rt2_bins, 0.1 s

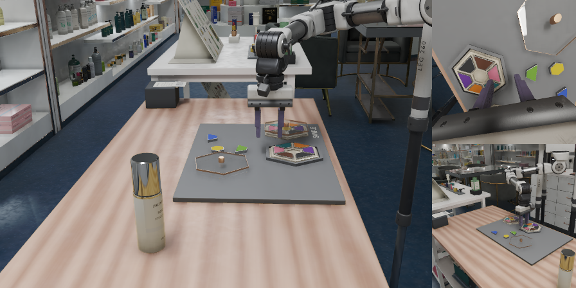R 648 -151 71, 0 0 -100, 88 -47 1, 44. Base. Camera 1259 870 479, -39 -86 -35, -91 42 -2

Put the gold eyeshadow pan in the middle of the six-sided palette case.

0 142 117 127 128 128 133 153 128 128 128
